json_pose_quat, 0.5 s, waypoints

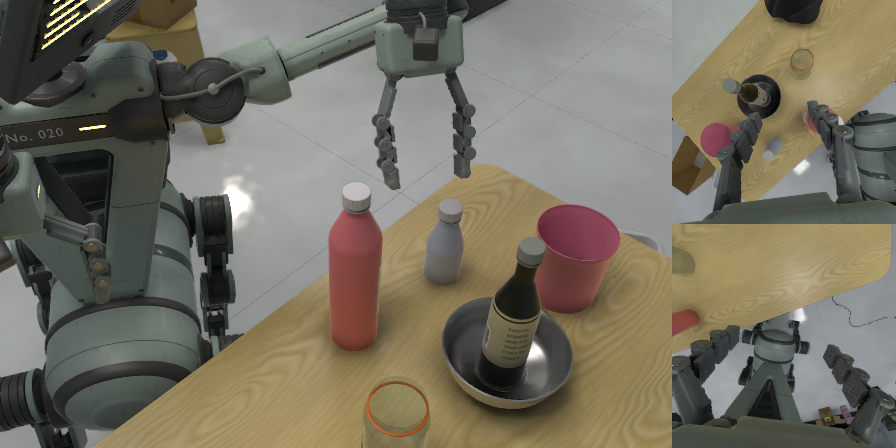R 481 10 1053, 0 0 -100, 0 -100 0, 116. L 382 431 1065, 42 1 -91, 0 -100 -1, 70. Camera 968 192 1573, -71 16 -69, 22 97 0
{"right": {"position": [0.481, 0.010, 1.053], "rotation": [0.000, 1.000, 0.000, -0.001], "gripper": 0.116}, "left": {"position": [0.382, 0.431, 1.065], "rotation": [0.005, -0.977, -0.001, -0.213], "gripper": 0.070}}

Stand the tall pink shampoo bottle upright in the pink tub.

{"right": {"rotation": [0.000, 1.000, 0.000, 0.000]}, "left": {"position": [0.333, 0.357, 1.064], "rotation": [0.001, -0.978, -0.001, -0.208], "gripper": 0.069}}
